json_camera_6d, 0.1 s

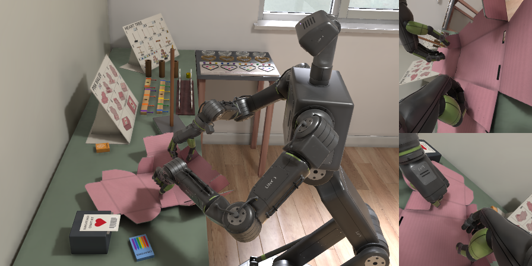R -65 93 1623, -6 88 48, -100 -3 -8, 30, tips 16 25 125, 21 70 125, 4 70 125, -12 70 122, -28 72 109. L -142 217 1533, -48 73 48, -13 48 -87, 0, tips 20 -56 93, 19 -49 110, 7 -44 64, -10 -43 57, -22 -42 52. Base. Camera 1755, 4 -87 -49
{"right": {"position": [-0.065, 0.093, 1.623], "rotation": [0.056, 0.480, -0.876, -0.997, -0.028, -0.078], "gripper": 0.030, "thumb": [0.016, 0.025, 0.125], "index": [0.021, 0.070, 0.125], "middle": [0.004, 0.070, 0.125], "ring": [-0.012, 0.070, 0.122], "little": [-0.028, 0.072, 0.109]}, "left": {"position": [-0.142, 0.217, 1.533], "rotation": [0.867, 0.479, 0.138, -0.129, 0.484, -0.865], "gripper": 0.000, "thumb": [0.020, -0.056, 0.093], "index": [0.019, -0.049, 0.110], "middle": [0.007, -0.044, 0.064], "ring": [-0.010, -0.043, 0.057], "little": [-0.022, -0.042, 0.052]}, "base": [0.000, 0.000, 0.000]}

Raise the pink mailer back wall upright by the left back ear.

{"right": {"position": [-0.049, 0.082, 1.623], "rotation": [-0.082, 0.456, -0.886, -0.990, -0.143, 0.018], "gripper": 0.030, "thumb": [0.015, 0.024, 0.125], "index": [0.021, 0.069, 0.125], "middle": [0.004, 0.069, 0.125], "ring": [-0.012, 0.069, 0.122], "little": [-0.028, 0.072, 0.109]}, "left": {"position": [-0.143, 0.217, 1.533], "rotation": [0.866, 0.481, 0.138, -0.130, 0.481, -0.867], "gripper": 0.000, "thumb": [0.019, -0.052, 0.102], "index": [0.021, -0.038, 0.099], "middle": [0.007, -0.045, 0.067], "ring": [-0.010, -0.042, 0.059], "little": [-0.021, -0.041, 0.053]}, "base": [0.000, 0.000, 0.000]}
